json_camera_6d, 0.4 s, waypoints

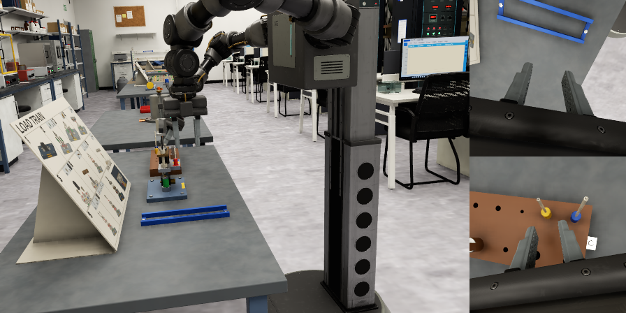R -312 -64 1902, -46 89 -6, -49 -20 85, 30. L -126 -37 1157, 4 97 25, 98 -9 19, 42. Base. Camera 1242, -5 -97 -25
{"right": {"position": [-0.312, -0.064, 1.902], "rotation": [-0.739, -0.418, -0.528, -0.492, -0.201, 0.847], "gripper": 0.030}, "left": {"position": [-0.126, -0.037, 1.157], "rotation": [-0.205, -0.241, 0.949, 0.978, -0.093, 0.187], "gripper": 0.042}, "base": [0.000, 0.000, 0.000]}

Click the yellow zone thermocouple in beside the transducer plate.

{"right": {"position": [-0.342, -0.033, 1.892], "rotation": [-0.737, -0.426, -0.525, -0.491, -0.198, 0.849], "gripper": 0.030}, "left": {"position": [-0.126, -0.037, 1.157], "rotation": [-0.205, -0.242, 0.949, 0.978, -0.093, 0.187], "gripper": 0.042}, "base": [0.000, 0.000, -0.001]}
